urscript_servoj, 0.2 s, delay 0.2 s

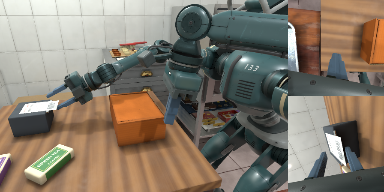R joints 103 4 -122 43 -117 33 -22, 805 -92 92, 91 0 -42, -42 -2 -91, 45. L joints 136 41 -119 89 -62 86 29, 501 234 161, 17 -3 -98, -18 -98 0, 0. Torso joints 245. Base. Camera 657 578 385, -24 -88 -41, -96 26 0
servoj([1.8029, 0.0708, -2.1375, 0.7425, -2.0434, 0.5816, -0.3763]) # right
rq_move(151) # right
servoj([2.3762, 0.7166, -2.0855, 1.5494, -1.0808, 1.5026, 0.5138]) # left
rq_move(255) # left
set_torso([0.245])
set_base([0.000, 0.000, 0.0000])

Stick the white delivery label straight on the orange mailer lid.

servoj([1.8027, 0.0707, -2.1373, 0.7417, -2.0428, 0.5815, -0.3776]) # right
rq_move(252) # right
set_base([0.000, 0.000, 0.0004])
